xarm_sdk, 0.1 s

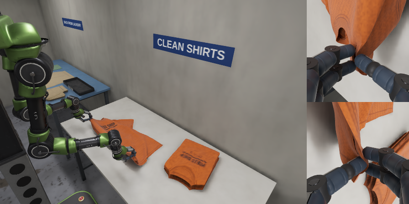R 424 -318 135, 69 0 -72, 72 0 69, 0, tips 0 3 142, 12 14 145, -12 15 145. L 434 301 110, 67 0 -74, -74 0 -67, 0, tips 0 5 144, 12 -12 147, -12 -9 147. Base. Camera -49 -1036 1017, 59 64 -50, 73 -68 -1
right.set_servo_cartesian([424.1, -318.4, 134.8, 136.2, 0.0, 89.9])
right.set_gripper_position(0)
right.move_thumb(0.0, 2.5, 141.5)
right.move_index(11.5, 14.0, 145.2)
right.move_middle(-11.5, 15.4, 145.0)
left.set_servo_cartesian([433.7, 301.1, 110.5, -138.0, -0.2, -89.8])
left.set_gripper_position(0)
left.move_thumb(0.0, 4.8, 143.6)
left.move_index(11.5, -12.0, 147.1)
left.move_middle(-11.5, -8.8, 146.8)
base.move(0.0, 0.0, 0.0)

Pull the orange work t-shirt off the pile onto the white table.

right.set_servo_cartesian([391.2, -318.3, 103.8, 139.8, -0.3, 89.9])
right.move_thumb(0.0, 20.3, 129.5)
right.move_index(11.5, -3.0, 138.1)
right.move_middle(-11.5, 0.1, 138.7)
left.set_servo_cartesian([406.4, 301.4, 85.6, -141.1, -0.1, -89.8])
left.move_thumb(0.0, -19.3, 128.8)
left.move_index(11.5, 10.7, 136.2)
left.move_middle(-11.5, 12.7, 135.6)
base.move(0.0, -0.1, 0.0)
